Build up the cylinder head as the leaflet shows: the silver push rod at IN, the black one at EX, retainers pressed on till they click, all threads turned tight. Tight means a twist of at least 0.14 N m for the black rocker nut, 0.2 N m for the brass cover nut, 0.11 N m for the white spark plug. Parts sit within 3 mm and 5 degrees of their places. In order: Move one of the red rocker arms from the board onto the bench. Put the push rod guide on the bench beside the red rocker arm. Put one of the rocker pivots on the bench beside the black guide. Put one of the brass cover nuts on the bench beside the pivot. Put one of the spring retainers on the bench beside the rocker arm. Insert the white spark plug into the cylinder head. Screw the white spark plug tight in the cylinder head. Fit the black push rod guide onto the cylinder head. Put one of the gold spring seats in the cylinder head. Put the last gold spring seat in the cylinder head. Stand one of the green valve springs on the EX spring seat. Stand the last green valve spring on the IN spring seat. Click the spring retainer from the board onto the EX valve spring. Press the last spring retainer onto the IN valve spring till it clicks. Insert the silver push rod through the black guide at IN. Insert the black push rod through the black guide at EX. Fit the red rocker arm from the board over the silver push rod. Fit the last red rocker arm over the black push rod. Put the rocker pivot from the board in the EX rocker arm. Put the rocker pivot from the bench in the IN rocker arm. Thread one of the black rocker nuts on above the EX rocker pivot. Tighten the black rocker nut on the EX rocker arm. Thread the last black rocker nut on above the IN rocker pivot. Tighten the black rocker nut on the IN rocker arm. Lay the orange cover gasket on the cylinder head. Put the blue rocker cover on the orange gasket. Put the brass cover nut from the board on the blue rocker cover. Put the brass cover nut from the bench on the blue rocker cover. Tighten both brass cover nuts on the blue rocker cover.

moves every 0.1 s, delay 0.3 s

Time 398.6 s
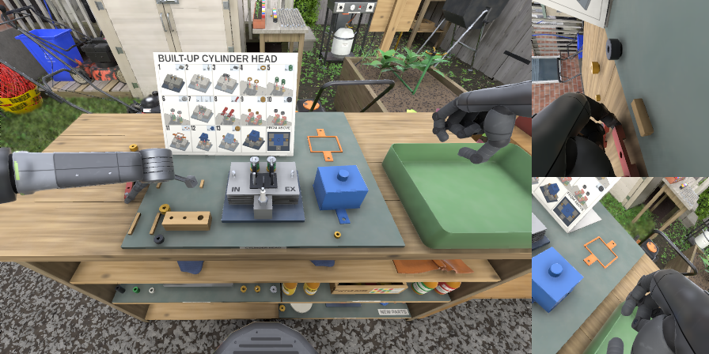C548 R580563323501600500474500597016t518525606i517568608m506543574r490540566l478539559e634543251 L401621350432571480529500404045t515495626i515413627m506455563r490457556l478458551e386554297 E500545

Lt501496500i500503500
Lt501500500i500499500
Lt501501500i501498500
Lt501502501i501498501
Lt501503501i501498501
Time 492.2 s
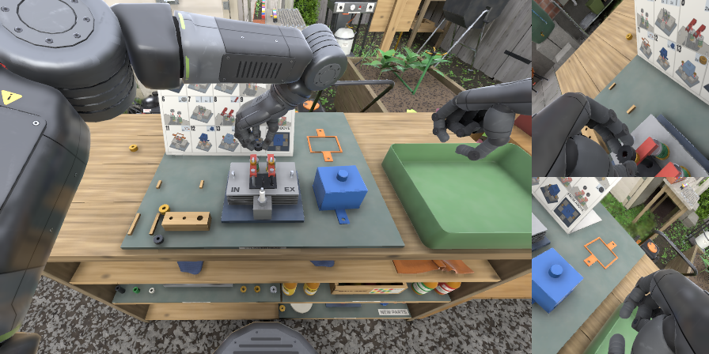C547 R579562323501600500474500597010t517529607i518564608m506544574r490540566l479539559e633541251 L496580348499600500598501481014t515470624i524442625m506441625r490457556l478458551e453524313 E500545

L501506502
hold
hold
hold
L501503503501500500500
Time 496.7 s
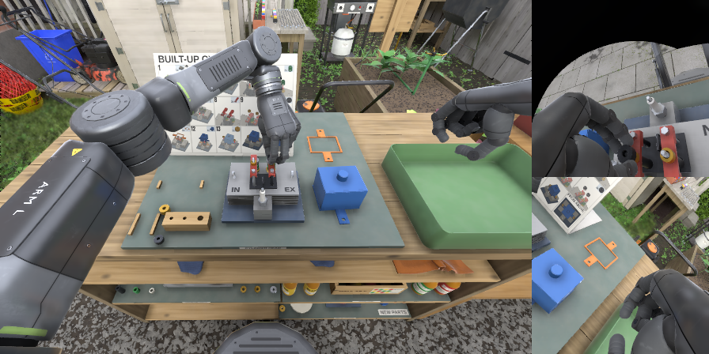C547 R580563324501600500474500596010t517529607i518564608m506544574r490540566l479539559e634541251 L502587347498600498457500590014t516470624i523441625m506441625r490457556l478458551e448550319 E500545

L500502505498458500500t500502500i500498500m500497500e435498496
L500501504498448501500t500502500i500498500m500497500e428493491
L500501503498443501500t500503500i499497499m500496500e428488485
L500500502498444500500t500501500
L500500502499448500500i500496500m500496500r500502504l501502503e450471481
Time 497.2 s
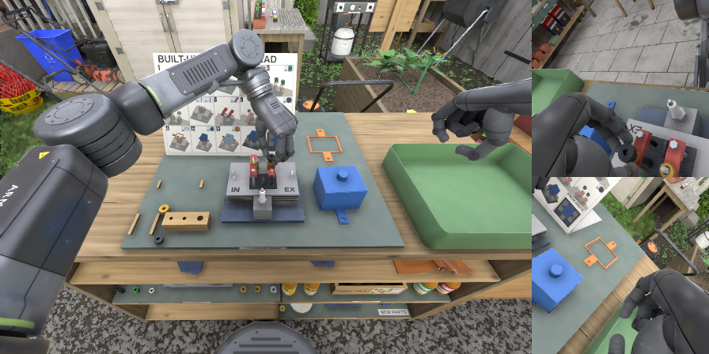C548 R580563323501600500474501596010t517529607i518564608m506544574r490540566l479539559e634541250 L503588347498600495414501551020t516473624i524438626m506438625r490457556l478458551e429551318 E500545

L500500503499453500500t500499500r500501503l500501503e464458481
L500501503500457500500r500502506l501502505
L500501503500460501500l500501503
L499500504499460501500r500501504l500500503
L499500504499459501500l500500502
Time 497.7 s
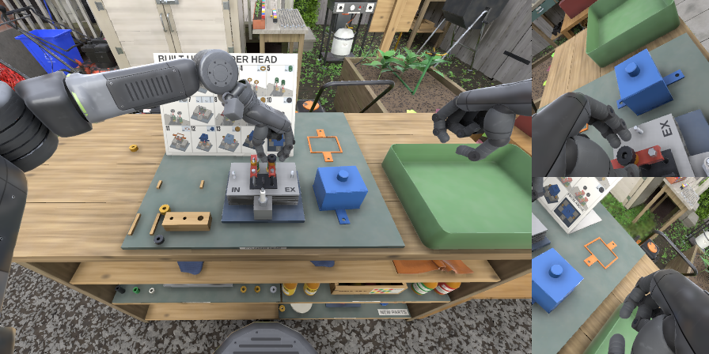C547 R580563323501600500474500596010t517529607i518564608m506544574r490540566l479539559e634541251 L503588347502600494407500463026t516474624i523433626m506433625r490458560l478460554e411540312 E500545

L499501503499458501500r500500502e511465492
L500501503500457501500r500500502l501501502e516478498
L500500503500452502500
L499500503499447502500
L499500503499444502500r500500501l500500501
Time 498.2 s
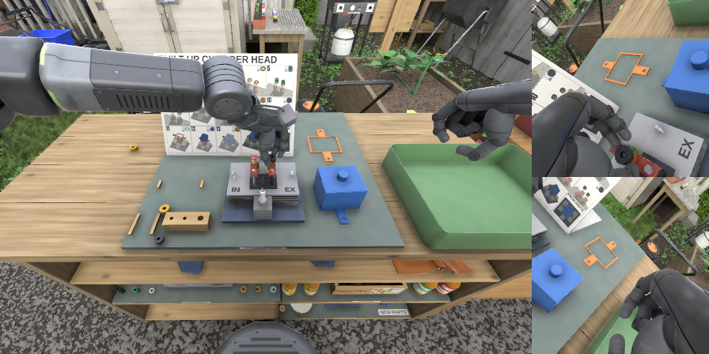C547 R580563324501600500474500597010t517529607i518564608m506544574r490540566l479539559e634541251 L503588347504600495456497410025t516474624i523433626m506433625r490459564l478461558e415527310 E500545

L500501502500442502500e554477499
L500501501499441503500
L500501501499443503500
L500501501499443502500e547507502
L501501501499442502500t499499500i500502500m500502500e538526507
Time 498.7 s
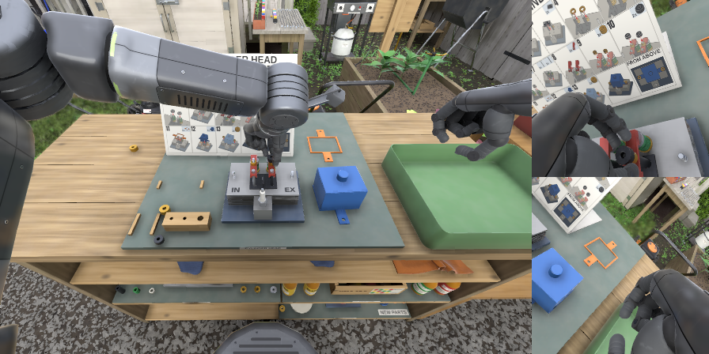C547 R580563324501600500474500597010t517529607i518564608m506544574r490540566l479539559e634541251 L502588347504600499553497415025t516474624i523433626m506433625r490459566l479461560e439521313 E500545

L501502501498447502500t499496500i500506500m500505500
L501503502498452502500t500496500m500505500e530503495
L502501502499469501500t500496500i500506500m500505500
L502501502499487500500t500501500i500506500m500505500e506486494
Li500504500m500501500
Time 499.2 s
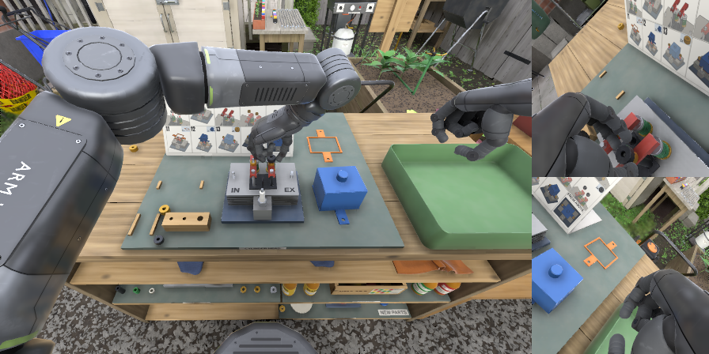C547 R579563324501600500474501597010t517529607i518564608m506544574r490540566l479539559e634541251 L502588347501600500599499488020t515472624i524437626m506436625r490459566l479461560e455532315 E500545

L501502503500501500500t501494498i499503498m500503498r500500499l500500499
L502502503500513500500t501486497i499505497m500505497r500500497l501500497e486491500
L502502502499527500500t501484496i499507497m500507497e477494503
L500502502499541499500t501487496r500500497l501499497e468491504
L500502502500551499500i498509497r500500497l501500497e461479499
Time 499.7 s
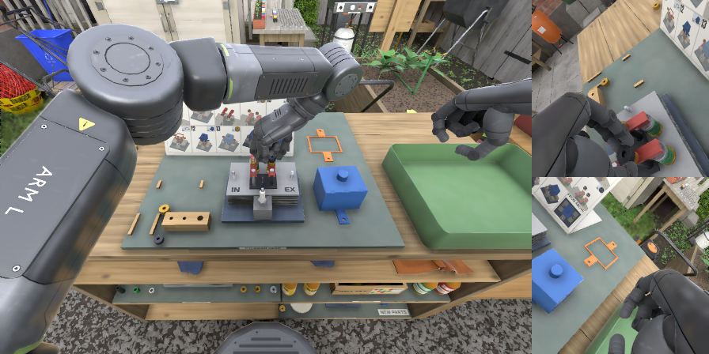C547 R579563323501600500474500596010t517529607i518564608m506544574r490540566l479539559e634541251 L502588347500600500600500501015t515470624i524441625m506439625r490459565l479461558e461532314 E500545

L500501502500555499500t500486496i498509497m500507497l500500498e460470494
L500502502500556500500t500485496r500500497l500500498
L500502502500557500500l500500498
L500502502499557499500t500484495r500499497l500499498
L500502502499557499500
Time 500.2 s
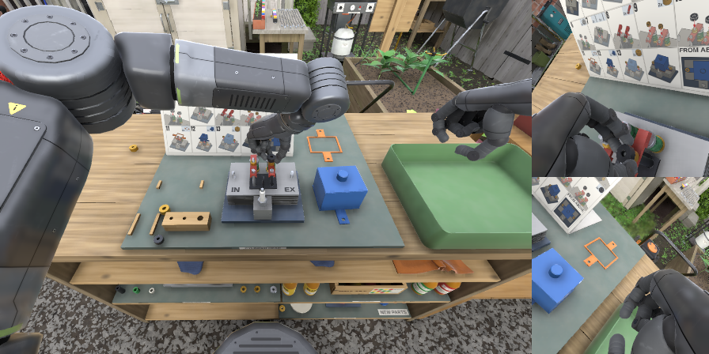C547 R579563323501600500474500596010t517529607i518564608m506544574r490540566l479539559e634541251 L502588347500600500571500430014t516469624i524441625m506440625r490460561l479461555e447528315 E500545

L500502501499557499500
L500502501500554499500r499499498l500499499e454505488
L500502502500551499500
L500502502499548500500
L500502503499545500500
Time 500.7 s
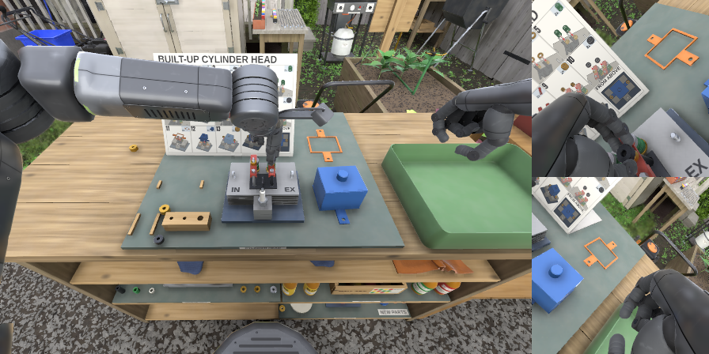C547 R580563324501600500474500596010t517529607i518564608m506544574r490540566l479539559e634541251 L502588347500600500466500406013t516469624i524441625m507440625r490458557l479459552e416532312 E500545

L500502503499542499500
L499502503499542499500e493510499
L499501503500541500500
L500502503500542500500
L499502504500546500500
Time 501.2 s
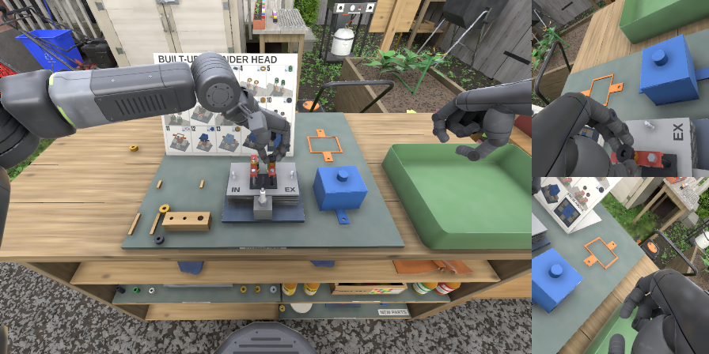C547 R580563323501600500474500596010t517529607i518564608m506544574r490540566l479539559e634541251 L503588347500600500409500460013t515469624i524441625m507440625r490458556l478459551e409542311 E500545

L499502504500552500500e526509510
L500502505501555500500e536502511
L500502505501556500500e543498510
L501501506500552500500e546494507
L502502507500547500500e542490502
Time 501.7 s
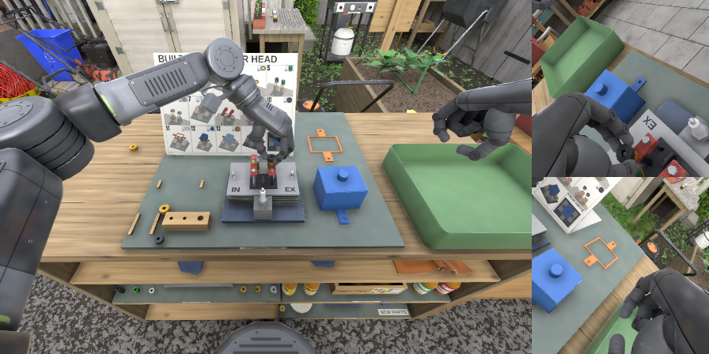C548 R580562323501600500474500597010t517529607i518564608m506544574r490540566l479539559e634541251 L502588346500600500410500545013t515469624i524441625m507440625r490458556l478459551e424552317 E500545

L502502507501529500500
L501501507501512501500
hold
hold
L501502507501498501500t499487496i498507498m499505498r500499499
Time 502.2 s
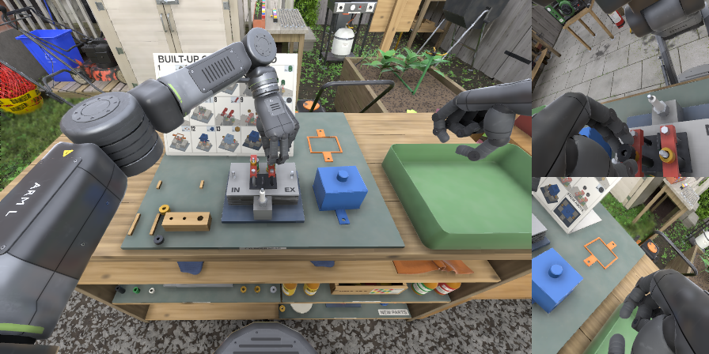C547 R580563323501600500474500597010t517529607i518564608m506544574r490540566l479539559e634541251 L502588347501600499456501590013t516469624i524441625m507440625r490458556l478459551e445551320 E500545

L501502507501494501500t500495499i499503499m500502499
L501502506501484500500t500501500i500499500m500499500r500501500
L501502505500472500500r500501500
L500502504500458500500t500502500i500499500m500498500e437497494
L499501504500448500500t500502500i500498500m500498500e429492488
